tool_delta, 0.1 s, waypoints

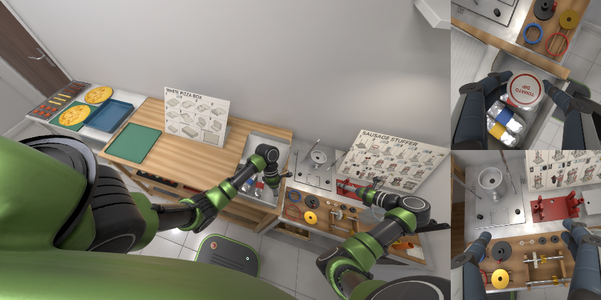R 613 776 279, 19 83 52, 93 1 -36, 117, tips 0 -67 145, 12 67 147, -12 66 147. L 241 789 307, 34 94 8, 1 9 -100, 45, tips 0 32 146, 12 -29 146, -12 -31 146. Base. Camera 1737, -1 84 55, 100 1 0

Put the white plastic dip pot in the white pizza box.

R501497499500500500499t500500500i500500500m500500500 L498499499500500499486t500489498i500507498m500510498 B500499500
